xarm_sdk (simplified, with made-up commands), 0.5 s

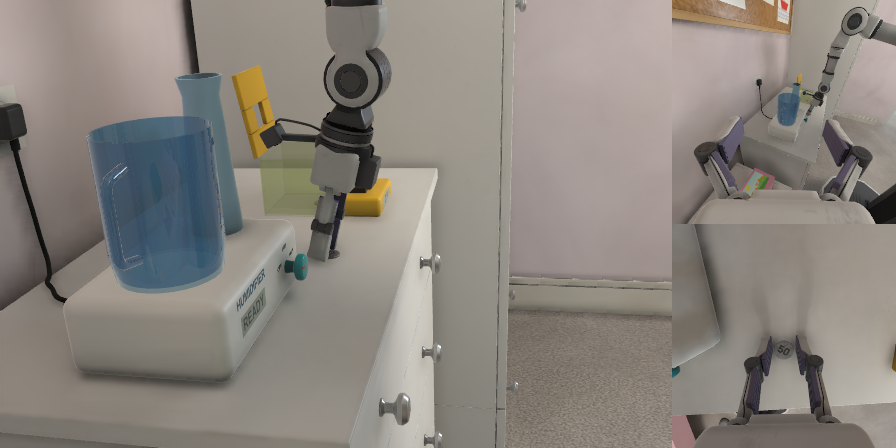R 537 -247 818, 26 -1 -97, -5 -100 0, 30. L 519 368 1175, 36 -93 -8, -93 -37 4, 96. Camera 318 572 1143, 23 -92 -33, -97 -22 -6
right.set_servo_cartesian([537.5, -246.9, 817.6, -180.0, -15.0, -2.9])
right.set_gripper_position(270)
left.set_servo_cartesian([518.8, 368.3, 1174.9, 153.6, -85.0, -42.1])
left.set_gripper_position(850)

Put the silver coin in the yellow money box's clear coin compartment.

right.set_servo_cartesian([537.2, -246.8, 814.1, -180.0, -14.9, -2.9])
right.set_gripper_position(217)
left.set_servo_cartesian([519.4, 368.1, 1174.6, 154.3, -85.0, -42.8])
